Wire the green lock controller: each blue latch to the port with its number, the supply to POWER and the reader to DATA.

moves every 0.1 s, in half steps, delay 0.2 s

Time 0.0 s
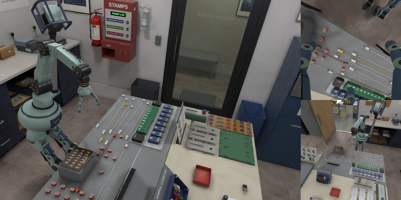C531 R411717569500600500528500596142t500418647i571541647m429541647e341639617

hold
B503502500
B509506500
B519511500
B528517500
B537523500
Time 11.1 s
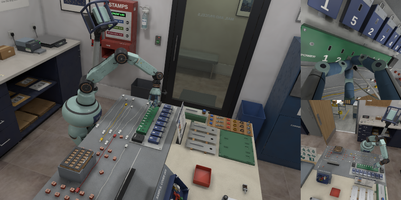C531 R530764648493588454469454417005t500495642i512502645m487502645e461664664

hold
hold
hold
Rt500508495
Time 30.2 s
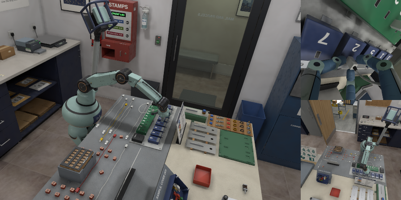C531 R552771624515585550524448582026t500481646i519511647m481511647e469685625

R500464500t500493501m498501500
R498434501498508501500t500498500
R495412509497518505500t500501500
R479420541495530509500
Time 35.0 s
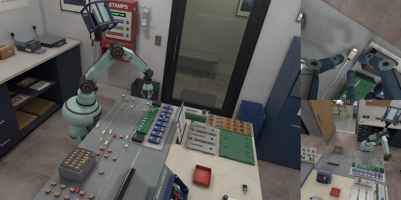C531 R516769691505600498596495471033t500475647i521512647m479512646e449653669

R505514496
R507524496
R507530496
R505540496
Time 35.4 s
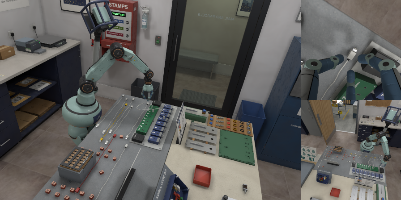C531 R517772690505600498596495471033t500475647i521512647m479512646e450655669

R505542496t500506500i495497500m504498500
R503538497t500503500i498499500m501500500
R502528499t500506498i493496497m507496498
R500516500t500506500i496497500m504498500
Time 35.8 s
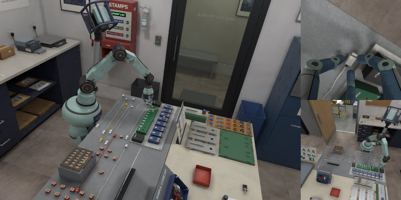C531 R518780689505600498596495471027t500479647i518511647m480511646e455659670

R498508501t500505500
Rt500501500i499500500m501499500
Rt500504497i492495495m508495496
R503506500t500509495i486491491m514491492
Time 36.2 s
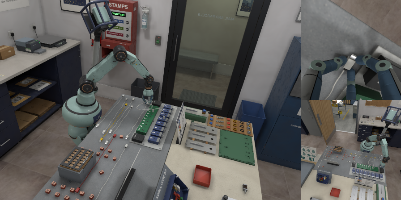C531 R518782689505600498596495472022t500483647i516510647m483511647e456660670

Rt500510495m514491492
R500504500t500512495i489490493m509493495
Rm504494498
R500498500i492489495
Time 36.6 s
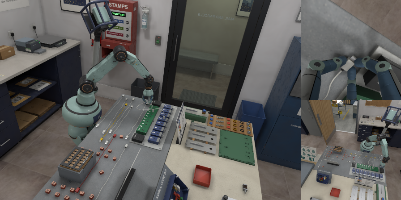C531 R518782689505600498596495472014t500482646i511510644m491508643e456660670

R500490500m503493497
R501480502t500511495i495489496m501494498
R500474500t500510496i498491497m498496500
R500474500i498491497
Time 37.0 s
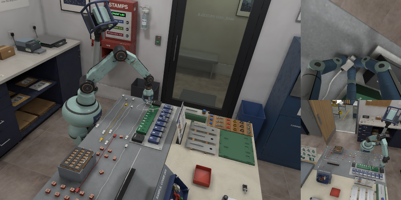C531 R518780690505600498596495471014t500482646i511509644m490507643e455659670

R500474500t500511495i498491497
hold
R500494500
R500500500
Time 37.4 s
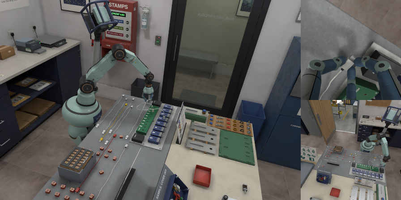C531 R518775690505600498596494472015t500481646i512509645m489508644e452656669

Rt500512494i498490497m497496500
hold
hold
R487502513501492502500
R473504527501482504500
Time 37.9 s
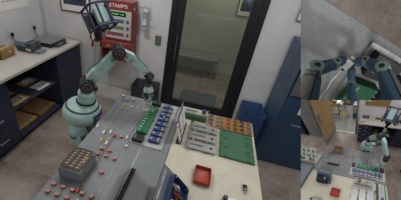C531 R518775690505600498596495472016t500482646i512508645m488508644e452656669

R464506538501476504500
R461506541501476504500
R464504535501478504500i497491497m497495500
R472506529501480504500
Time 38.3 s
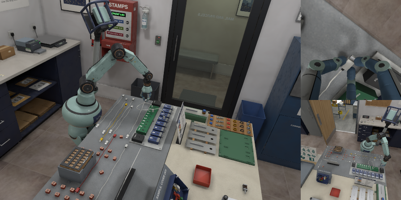C531 R513776695503600499598497482016t500482646i513508645m488508644e451656671

R484516518501486504500
R492524509
R497524503
R497518500t500509496i497495498m499497500
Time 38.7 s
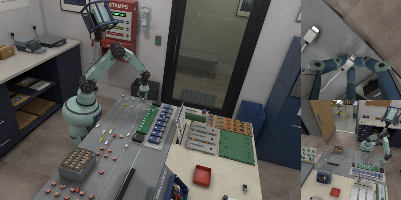C531 R507779701500600499600500497016t500482646i512509645m487507644e451656674

R500510500t500503499i499498499m500499500
Rt500499500i501500500m499500500
Rt500497500i503501500m497501500
Rt500496500i505502500m495502500
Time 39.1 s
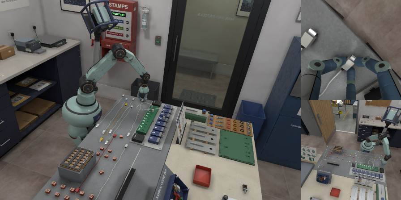C531 R507782701500600500600500497017t500481646i512510645m487508645e452657675

hold
Ri504501501
Rt500498500i504501501m497502501
Ri504501501m497502501
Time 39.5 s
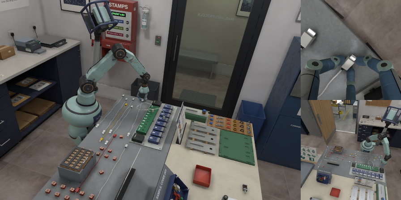C531 R507782701500600500600500497026t500477646i517511645m483510645e452657675

Rm497502502
R500498500
Rm498501501
R500496500
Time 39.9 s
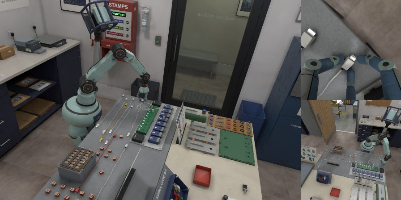C531 R507782701500600500600500497032t500475646i520512646m480512646e452657675

R500486500
R500478500
R499484498
hold
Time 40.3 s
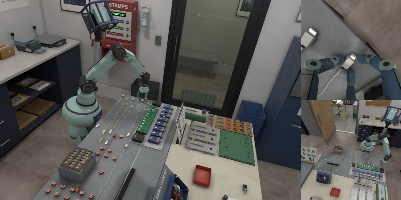C531 R507780701500600500600500497033t500475646i521512646m478512647e451656674

hold
hold
R500488500t500501500i499499500m503499499
R500474500501504502500t500506498i494496498m508496497
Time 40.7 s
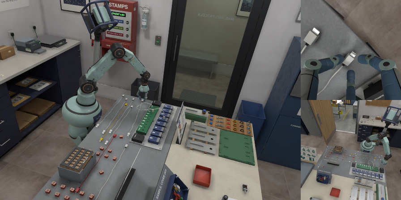C531 R507778701500600500600500497033t500475646i521512646m478512647e450656674

R500468494511520509500t500502500i499499500m503499499
R500470487521536516500t500506498i493496497m507496497
R500476482528544521500t500500501i499500500m500500501
R499482480529548522500t500505498i493496498m506496498
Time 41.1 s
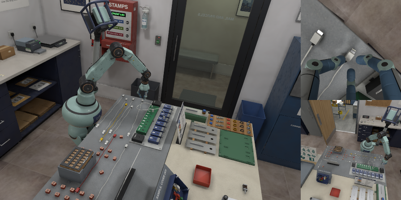C531 R506772700494600508598507483024t500479646i517510645m484510645e449654670

R498486478529550525500t500500501i501500501m499500501
R498488478529550525500t500506498i494496498m506496497
R499490477531550524500t500497502i505503503m495503503
R496492477531550524500m495503502
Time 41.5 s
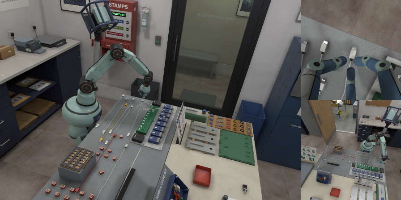C531 R506769696485593533583531453017t500482645i514508644m487508644e451654662

R495492478531548524500
R496494480529548522500
R495494478528550524500i501500500
R495494478529550525500
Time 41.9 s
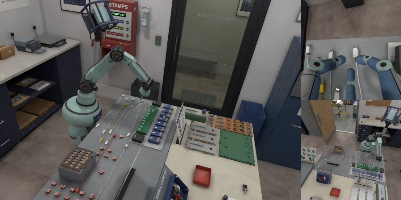C531 R505766693487580559554556437026t500479647i518510647m482510646e452655654

R495496475531548524500
R494502474531548524500
R492510478529548522500
R493520485526546522500
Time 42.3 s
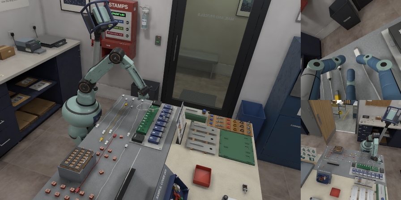C531 R504765689497565576523574437026t500479647i518510647m482511646e453656648

R496532495520534517500
R498542504512522511500
R499538508505510503500
R499528508
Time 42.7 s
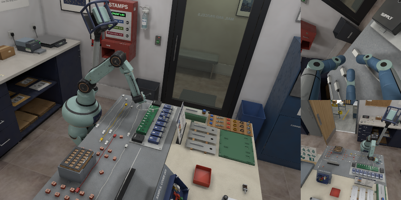C531 R504771687514551585492586450026t500479647i518510647m482511646e457662641

R500516506500500500500
hold
hold
hold
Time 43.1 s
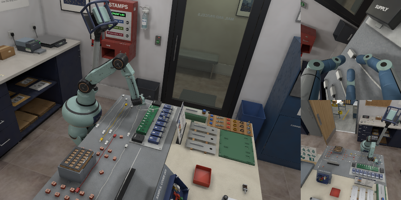C531 R504775688515550585491586450026t500479647i518510647m482511646e460664641

R501502517
R504504536500502500500
R505510543
R504514539
R503516529
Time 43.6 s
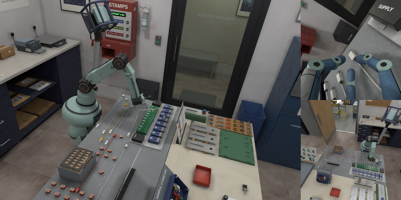C531 R504776693516550585491586450026t500479647i518510647m482511646e461665645

R501518517t500506500i495498500m504497501
R502518509m509495501
R501516504t500506500i495497500m506497500
R500510500t500506500i495497500
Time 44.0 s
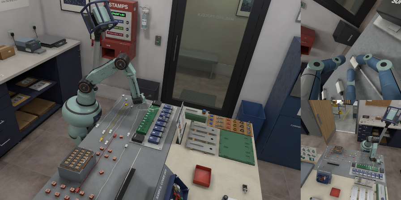C531 R505780698515550585491586450022t500482647i517509647m483510647e464668647

R500508500t500505497i492496496m508496495
R500506500t500512493i482491489m518491489
Rt500518488i473487480m528487480
R500502500t500517489i471488479m529487478
